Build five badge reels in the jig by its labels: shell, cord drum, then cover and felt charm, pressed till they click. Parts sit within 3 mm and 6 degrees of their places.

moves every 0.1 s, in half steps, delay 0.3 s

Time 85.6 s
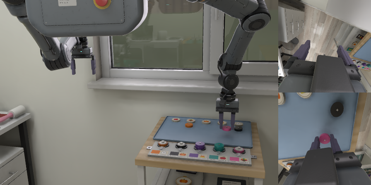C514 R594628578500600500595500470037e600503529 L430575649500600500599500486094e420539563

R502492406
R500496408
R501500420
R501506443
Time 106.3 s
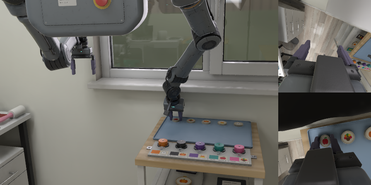C514 R545635635515586548595500469038e563522554 L430575649500600500599500486094e420539563

R500484500
R503470493
R514470467e552474486
R524480434e569474468
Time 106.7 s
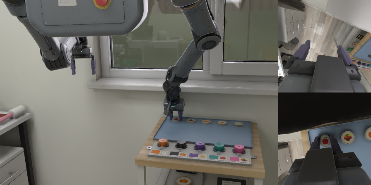C514 R545635635515586548595500470038e563522554 L430575649500600500599500486094e420539563

R534486412e579476454
R536492401e577478444
R535494399500498500500e570478441
R535494397e562476441
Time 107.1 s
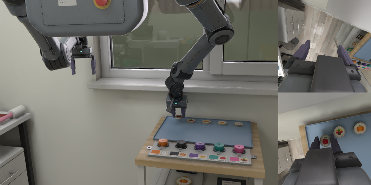C514 R549628626516586548595500469038e574517550 L430575649500600500599500486094e420539563

R537494399e558474440
R538494401e552474441
R535494399e547474440
R535492399e541474439
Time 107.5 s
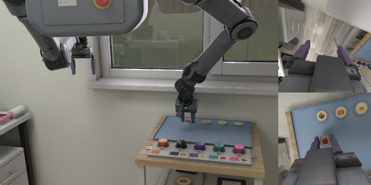C514 R557627603515586548595500470038e590512538 L430575649500600500599500486094e420539563

R535494399
R535494399500498500500
R535494399
R536494401
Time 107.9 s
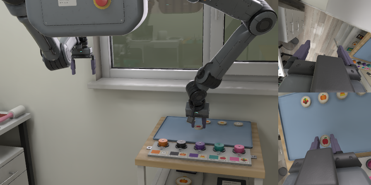C514 R565625580515586548595500470038e601506524 L430575649500600500599500486094e420539563

R535494406
R532496412e514484438
R524506434e507496452
R514514458
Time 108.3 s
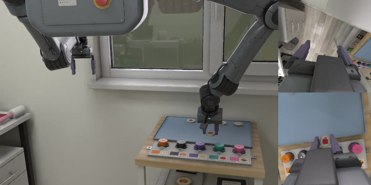C514 R573623558515586548596500471038e607501510 L430575649500600500599500486094e420539563

R507510482
R501506496500500500497
hold
R500500502500500500504
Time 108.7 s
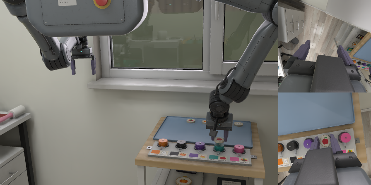C514 R577625545515586548596500471039e609500500 L430575649500600500599500486094e420539563

hold
R500500500
R498500500500500500504
hold
